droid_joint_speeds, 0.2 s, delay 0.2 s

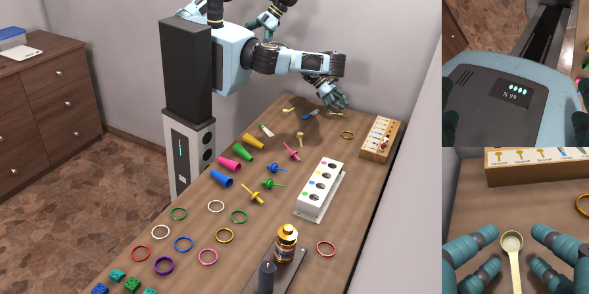R joints 80 39 -111 87 -132 107 52, 497 -377 832, 4 -82 -57, -100 -5 0, 29, tips 19 -23 131, 19 22 131, -19 22 131, -19 -22 131. L joints 124 -11 -89 81 -24 109 9, 196 -73 1138, -49 34 -80, -6 -93 -36, 112, tips 19 66 131, 19 -66 131, -19 -66 131, -19 66 131. Torso joints 664. Base. Camera -953 -949 1665, 60 54 -59, 67 -74 0

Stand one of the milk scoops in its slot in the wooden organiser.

[0.05, 0.42, 0.23, 0.12, 0.32, -0.46, -0.39, 0.65, 0.000, 0.000, 0.000, 0.000, 0.000, 0.000, 0.000, 0.000, 0.000, 0.000, 0.000, 0.000, 0.00, 0.00, 0.00, 0.01, 0.00, 0.00, 0.00, 0.00, 0.000, 0.000, 0.000, 0.000, 0.000, 0.000, 0.000, 0.000, 0.000, 0.000, 0.000, 0.000, 0.000, 0.000, 0.000, 0.00]
